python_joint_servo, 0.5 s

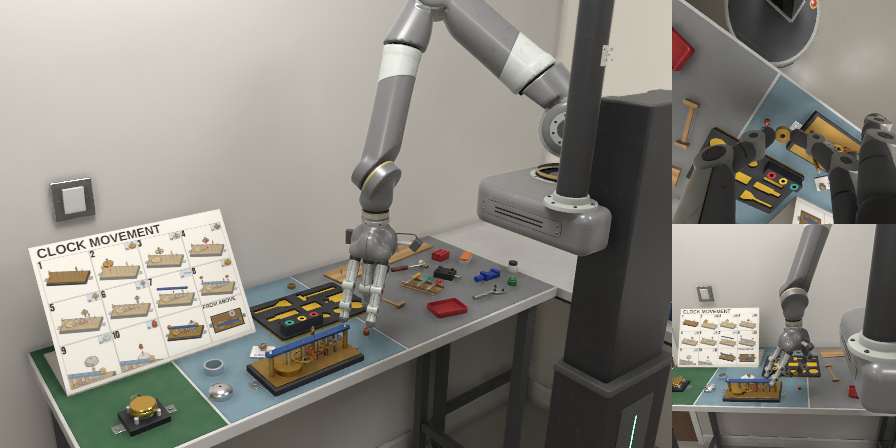R joints -26 45 28 130 -73 25 -19, 297 308 981, 0 0 -100, -56 83 0, 19, tips 0 -24 175, 30 110 169, 0 18 177, -30 101 173. Torso joints 982. Camera -691 1082 1599, 78 -53 -34, -56 -83 0
arm.servo_j([-0.451, 0.784, 0.491, 2.263, -1.267, 0.428, -0.330])
arm.gripper.move(0.019)
arm.move_thumb(0.000, -0.024, 0.175)
arm.move_index(0.030, 0.110, 0.169)
arm.move_middle(0.000, 0.018, 0.177)
arm.move_ring(-0.030, 0.101, 0.173)
torso.move(0.982)

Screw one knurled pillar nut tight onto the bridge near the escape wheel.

arm.servo_j([-0.489, 0.783, 0.551, 2.139, -1.080, 0.554, -0.158])
arm.gripper.move(0.004)
arm.move_thumb(0.000, -0.020, 0.174)
arm.move_index(0.030, 0.111, 0.168)
arm.move_middle(0.000, 0.012, 0.175)
arm.move_ring(-0.030, 0.101, 0.174)
